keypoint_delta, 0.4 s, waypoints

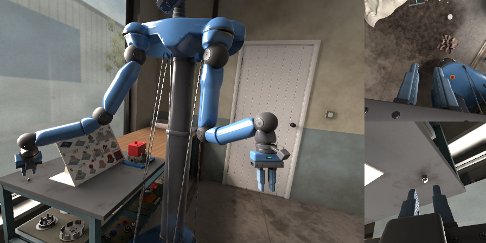R -747 457 817, -38 85 36, -68 0 -73, 26. L 317 301 549, 10 98 -15, -99 11 6, 24. Base. Camera 527, 1 17 99, 100 -8 0

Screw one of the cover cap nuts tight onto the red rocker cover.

R472518528498499499498499499 L500500500501501500501500500 B500500500
